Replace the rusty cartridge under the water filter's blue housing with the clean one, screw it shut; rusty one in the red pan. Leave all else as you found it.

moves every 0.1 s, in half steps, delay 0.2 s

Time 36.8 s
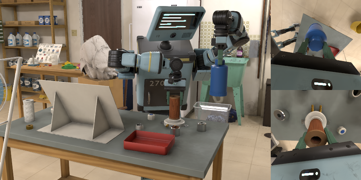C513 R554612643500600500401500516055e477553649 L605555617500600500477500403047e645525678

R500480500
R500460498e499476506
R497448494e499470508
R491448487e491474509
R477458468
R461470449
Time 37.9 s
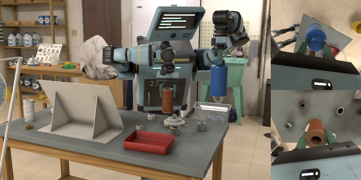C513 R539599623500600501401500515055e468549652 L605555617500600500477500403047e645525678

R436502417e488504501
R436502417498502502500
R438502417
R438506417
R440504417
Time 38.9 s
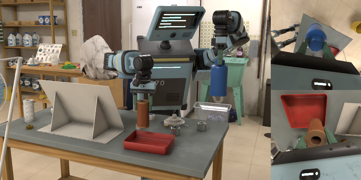C513 R509605582500600500401500516055e472557649 L605555617500600500477500403047e645525678

R500510498
hold
hold
hold
R500516500
R500534500
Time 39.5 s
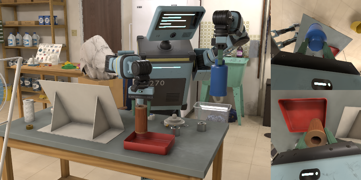C513 R508608580500600500401500516055e473559649 L605555617500600500477500403047e645525678

R498546500
R500548500
R500538502
R500526502500498500532
R498512500
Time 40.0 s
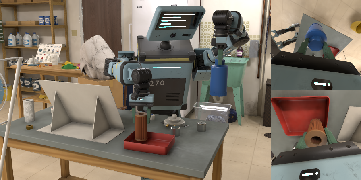C513 R508619580500600500401500516055e471564648 L605555617500600500477500403047e645525678

R500506500500500500500
hold
hold
hold
R500478500
R500454500
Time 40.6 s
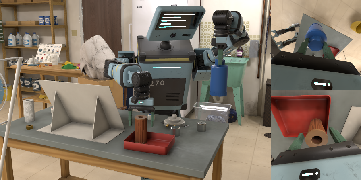C513 R508620580500600500401500516087e471565648 L605555617500600500477500403047e645525678

R500432500
R500426502
R501430512500504500500
R504442526500508500500
R503456550500510500500
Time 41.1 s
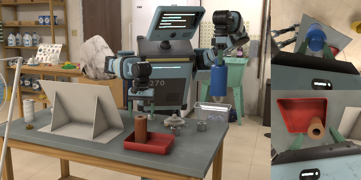C513 R508606581500600500401500516087e472557649 L605555617500600500477500403047e645525678

R503468574502512500500e432470524
R496478591502512500500
R491484599500512498500
R481488598500514498500
R470490595502514500500
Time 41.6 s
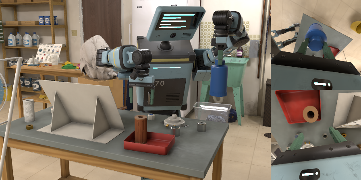C513 R508596598499600500403500526087e454550656 L605555617500600500477500403047e645525678

R458490590504512500500
R447488585502512498500e424496551
R437488578502514498500e423496559
R428488571502514500500
R423490561502512500500
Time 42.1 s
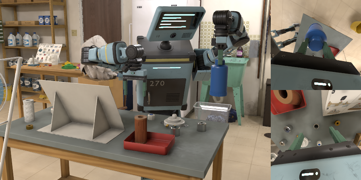C513 R497593623500600499407501537087e433549669 L605555617500600500477500403047e645525678

R424490551502512500500
R435492538502510500500
R450494527502508500500
R473496514
R492498505500502502500
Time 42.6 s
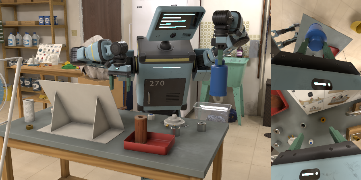C513 R478590636501600500412501547087e418553683 L605555617500600500477500403047e645525678

R500500500
hold
hold
L504498502 B500500498
L512498503500498500500 B500499495
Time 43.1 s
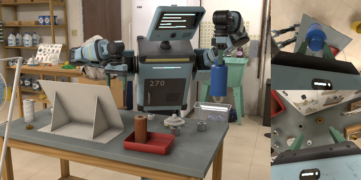C513 R476590637500600500413500549087e417553684 L605555617500600500477500403047e645525678

L519498506500496500500 B500498492
L525498510500496500500 B499498489
L531498511500494500500 B499497487
L537498515500494500500 B499497484
L541498514500492500500 B500496482
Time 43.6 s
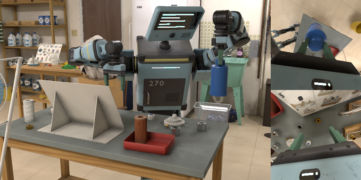C513 R472590640500600500414500551087e414553689 L605555617500600500477500403047e646526677

L543500514502492500500 B500496480
L548500516502492500500e534504523 B499496479
L548498518500492500500e535500527 B499496478
L550496520500490500500 B499495477
L550498518500490500500 B499495477
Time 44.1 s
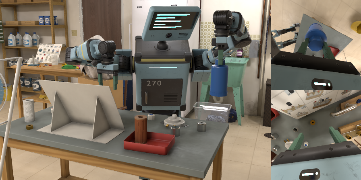C513 R462590645500600500418500557087e408553699 L605556617500600500477500403047e648527675

L548500516500492500500 B499496478
L544498516500492500500 B499496480
L544498516500492500500 B499496482
L537498513500494500500 B499497484
L529498511500496500500 B500497486
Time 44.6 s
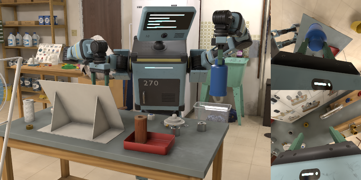C513 R452590653500600500423500564087e402553711 L605555617500600500477500403047e649529673

L525498508500496500500 B500498488
L519498506500496500500 B500498491
L512500505 B500499495
hold
hold
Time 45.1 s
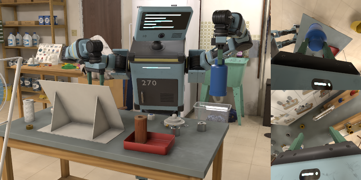C513 R446590658500600500426500567087e399553717 L604555617499600500477500403047e649531672

hold
hold
hold
R479502512
R454504526
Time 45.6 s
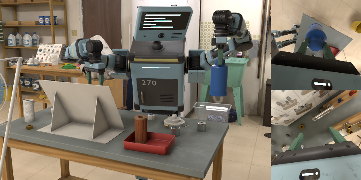C513 R446590658500600500426500567087e399553716 L605555617499600500477500403047e649531672

R427508537
R409510542
R401510541500504500500
R397510537500508500500
R394510532502510500500
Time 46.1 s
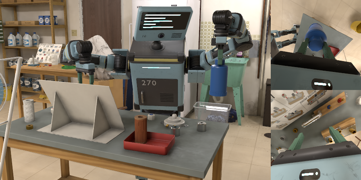C513 R426592667500600499427500568087e393560733 L604555617499600500477500403047e649531672

R392510526502512502500
R391510518500514502500
R388510510500514500500
R388510504500514502500
R389510496500514502500
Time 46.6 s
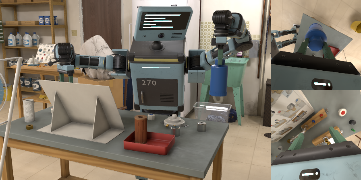C513 R397595673501600500435501576087e392566745 L605555617499600500477500403047e649531672

R390512488500514502500e501490484 Le500500500
R390510482500514502500
R389508476500514502500
R395514469500514502500
R407522466498512502500
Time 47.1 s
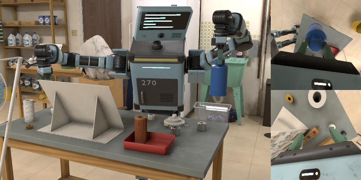C513 R367598670501600500445500584087e392564739 L605555617499600500477500403047e649531672

R423532469498508504500
R450538478500504504500
R475538486
R491526493
hold
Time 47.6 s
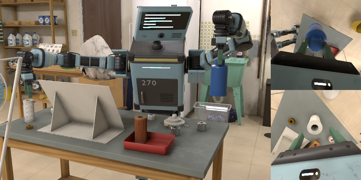C513 R350606663501600500451500587087e395563724 L605555617499600500477500403047e649531672

hold
hold
hold
R500518498
R500536498
R500550498
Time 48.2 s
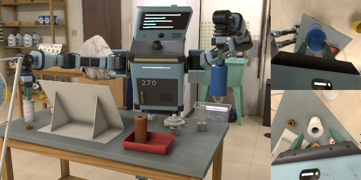C513 R350609663500600500451500587087e395564725 L605555617499600500477500403047e649531672

R500552500
R502544500
R502532500
R500516500
hold
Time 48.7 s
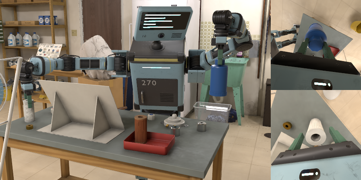C513 R350621662500600500451500587087e394569726 L605555617499600500477500403047e649531672

R500500500
R500500500500500500460
R500500500500500500460
R500500500500500500463
hold
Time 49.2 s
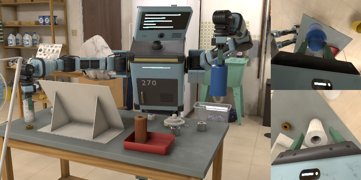C513 R350621662500600500451500587072e394569726 L605555617499600500477500403047e649531672

hold
hold
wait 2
R500476500
R500448500e502478498
R502420500e501468494
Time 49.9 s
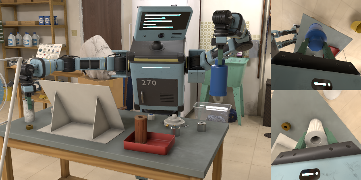C513 R350618662500600500451500587057e394568726 L604555617500600500477500403047e649531672

R508404499e507464491
R526404500
R546410500
R568422500
R584436500500502498500
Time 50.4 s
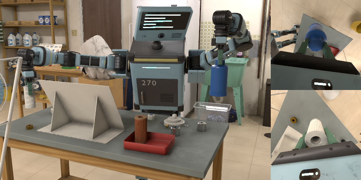C513 R355596663499600500451500587057e395560726 L605555617499600500477500403047e649531672

R596448499
R602456499500500498500
R604466497
R608478496e501490508
R612488496
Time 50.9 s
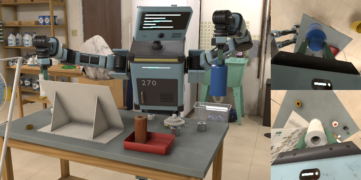C513 R380582663499600500451500587057e394559732 L605555617499600500477500403047e649531672

R612494496
R612498494
R612500492
R612500492500500498500
R614500492
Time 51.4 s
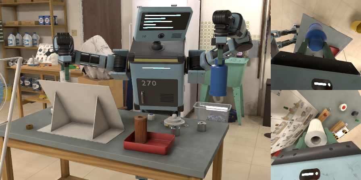C513 R413580662499600500451499587057e395557730 L605555617500600500477500403047e649531671

R614502492e513478465
R614502490e518470458
R614502490
R611504488500500498500
R611506488
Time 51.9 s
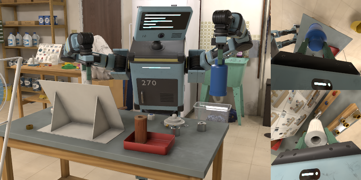C513 R440580660499600500451499587057e399550719 L605555617500600500477500403047e649531672

R611508488e537474438
R611508488e545468438
R611510486
R611514486500500498500
R609516484
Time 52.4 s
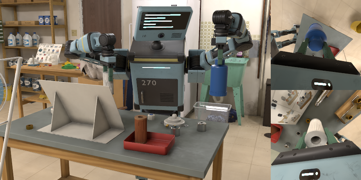C513 R470582657499600500451499587057e410543702 L605555617500600500477500403047e649531671

R607518484e565482438
R607518482e573482439
R607518482e579486441
R607522482e583492444
R605524482e586496450
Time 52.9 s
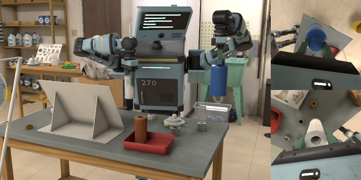C513 R502587652499600500451499587057e430539684 L605555617499600500477500403047e649531672

R605522480e590500454
R606520478498500498500e595504457
R606520478e597506463
R604522478e598508471
R602522479
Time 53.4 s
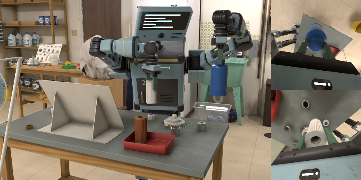C513 R528593647500600500452500588057e455539672 L605555617500600500477500403047e649531672

R597528479
R585534480
R557540485
R529538491
R510524495
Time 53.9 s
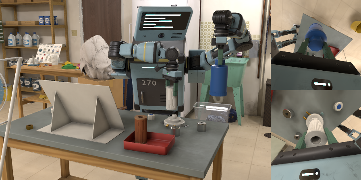C513 R553602642500600500452500588057e479545668 L605555617499600500477500403047e649531672

hold
hold
hold
R502504502
R506510503
R504516504
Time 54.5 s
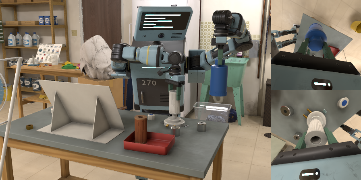C513 R553604642500600500452500588057e480547667 L605555617499600500477500403047e649531672

R502518502
R500522500
R500524500
R502522498
R502516498498500500531
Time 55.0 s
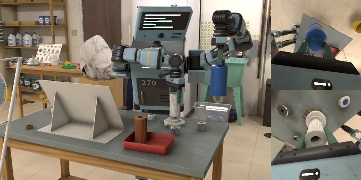C513 R554609643500600501452499587057e481549666 L604555617500600500477500403047e649531672

hold
hold
R500500500
hold
hold
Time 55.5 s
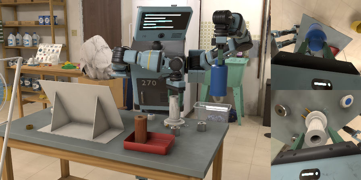C513 R554612642499600500452500588088e481550666 L605555617499600500477500403047e649531672

hold
hold
R500478500
R500454500
R500434500
R498426500e499460514
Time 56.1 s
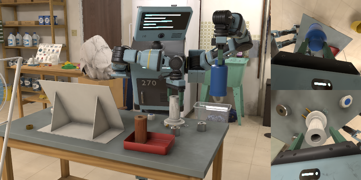C513 R554608642500600500451500587088e481548667 L605555617499600500477500403047e649531672

R490430501 L500498500498500502500
R478442502500500500522 L496498502
R453460508 L479498512500502500500
R431472512 L456498522500506500500
R411484516 L431496532500508500500
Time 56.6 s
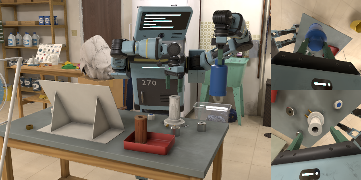C513 R549591643500600500451500587108e476539669 L603555618499600499476499403047e649531672

R403492519 L415496542500510500500e471478493
R399496519 L408496547500510500500e465472493
R399496519502500500500 L406496549500510500500e459472490
R399496519 L404494549500510500500e453472488
R400498521 L404496549500510500500e449474489
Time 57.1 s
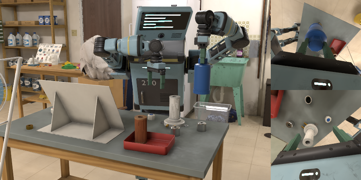C513 R523588648500600499451501587110e451538674 L581555629499600499468499405047e641526669

R400498521 L406498547500508500500e446484481
R403496519 L412502544500506500500e445494475
R409496516 L429514535
R421498515e438508546 L450528525
R439498512 L475546514
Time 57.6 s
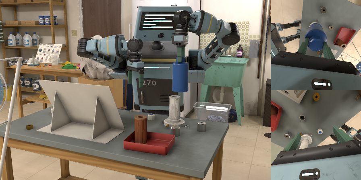C513 R497588653500600499451501587110e427541685 L557556641499600499462499408047e627522664

R459498508 L494564505
R480500504 L502584498
L502598498e516534482
L502600500e512532483
L500592500e511532483
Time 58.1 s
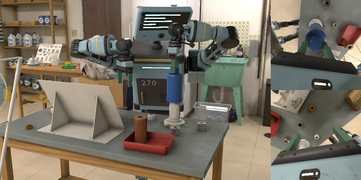C513 R487588654500600500451500587110e419542692 L553575642499600499462499408047e628528660

R500500500 L500572500e505530484
L500550500e503520490
L500524500
L500508502
hold
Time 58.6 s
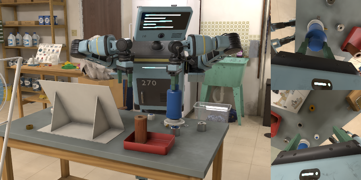C513 R487588654500600500451500587110e420542691 L553593642499600499462499407047e629534657

hold
hold
L502504498
L504512498500502500500
L502514500500512500500
L500512502500528500500
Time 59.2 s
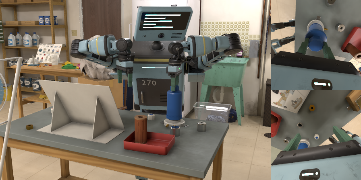C513 R487588654500600500451500587110e420542691 L554595642499600499460499408047e629535656

L500506500500562500500
L500504500500594500500e503520492
L500504500500608500500
L500504500500612500500
L500504502500612500500e501520492
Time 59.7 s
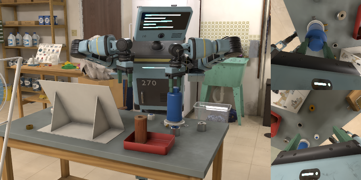C513 R487588654500600500451500587110e420542691 L554595642499600499414499449047e630540654

L500504502500612500500
L500504502500612500500
L500504502498612500500e499522492
L500504502498614500500
L500504502498614500500e499518494
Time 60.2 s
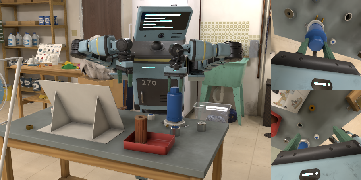C513 R487588654500600500451500587110e420542691 L554595642498600500412499548047e630545652

L500504502498612500500
L500504502498612500500
L500504500498614500500e499518494
L500504500498612500500
L500504500498612500500
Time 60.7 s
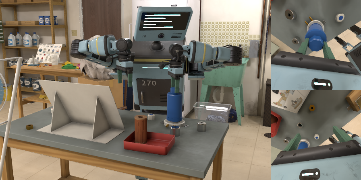C513 R487587654500600500451500587110e420542691 L554595642499600500499500600047e630551650

L500504500498612500500e502516496
L500504500498612500500
L500504500498614500500
L500504500498612502500e500520496
L500504500498612502500
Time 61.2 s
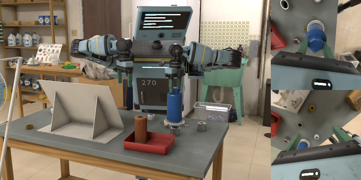C513 R487588654500600500451500587110e420542691 L554596642499600500586500551047e629555648

L500504500498612502500e504518498
L500504500498612502500
L498504500498612502500e502514498
L498504500498612502500
L498504500498612502500
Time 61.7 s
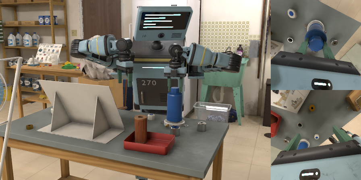C513 R487588654500600500451500587110e420542691 L554596642500600500582500443047e628559647

L498504500500606502500e500514498
L498504500500566502500
L498504500500524502500
hold
hold
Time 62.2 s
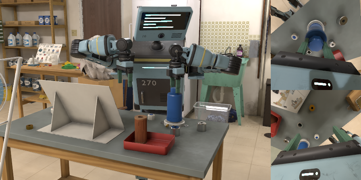C513 R487587654500600500451500587110e420542691 L554596642500600499534500406047e627562647

L498504500500500502519
hold
L498502500500498502500
L500498500500486502500
L500498502500448502500e504488504
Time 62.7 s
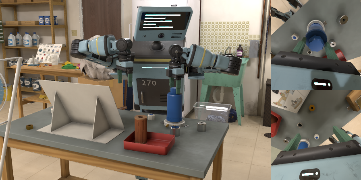C513 R487588654500600500451500587110e420542691 L554596642499600500535500406066e627562647

L500498500500410500500e511464507
L502500500500392500500
L502500500500388500500e505474508
L500500500500388500500
L500498498500390500500
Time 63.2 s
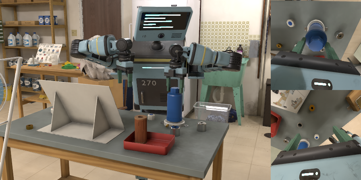C513 R487587654500600500451500587110e420542691 L554596642499600499595501468066e629556649

L500500500502390502500e503482506
L500500500500388502500
L500500500500388500500
L500500500500390500500e503482506
L500500500500390500500
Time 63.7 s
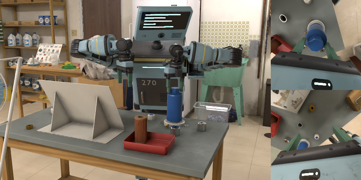C513 R487587654500600500451500587110e420542691 L554596642499600499582502557066e630552650

L500500500500388500500e499480506
L500500500502388502500
L500500500500390502500e503480508
L500500500500392500500
L500500500500392500500
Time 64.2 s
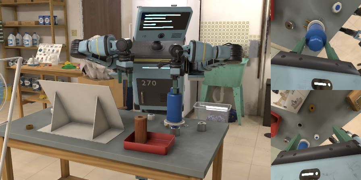C513 R487587654500600500451500587110e420542691 L554596642499600499492501600066e630546652

L500500500502392502500
L500498500500390502500
L500500500500388500500
L500500500500390500500e499478508
L500500500500390502500
